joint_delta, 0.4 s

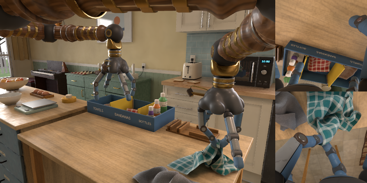R joints 84 89 -103 113 83 -79 84, 541 -522 138, 0 0 -100, 58 -81 0, 0, tips 0 -5 176, 146 0 158, 0 14 178, -146 0 158. L joints 23 87 -93 108 87 -88 60, 593 -28 208, 0 0 -100, -91 41 0, 158, tips 0 91 179, 146 0 157, 0 -86 179, -145 0 158. Torso joints 413. Base. Camera -70 -678 437, 77 60 -23, 61 -79 0

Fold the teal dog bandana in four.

R500500499500499500500500t500506496i500500500m500487493r500500500 L451492493465490507563469t500487500i500500500m500520500r499500499 T501 B500500500
